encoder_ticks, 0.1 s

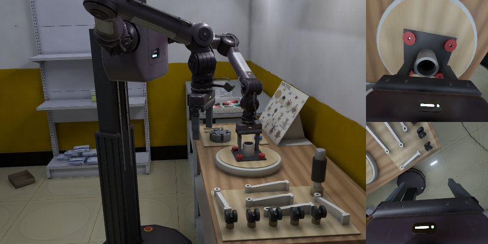R joints -43 126 31 112 -64 17 139, 442 -321 337, 0 0 -100, 0 -100 0, 110. L joints 75 34 -115 80 -55 -7 -102, 475 201 83, 0 0 -100, -86 -51 0, 69. Torso joints 848. Base. Camera 798 -1302 693, -38 88 -30, 92 39 -3
1558,3485,2405,3323,1320,2242,3626,110,2898,2434,740,2959,1424,1967,883,69,848,0,0,2048

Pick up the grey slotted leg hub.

1558,3484,2405,3324,1320,2242,3626,110,2935,2472,753,3022,1386,1964,903,30,848,0,0,2048
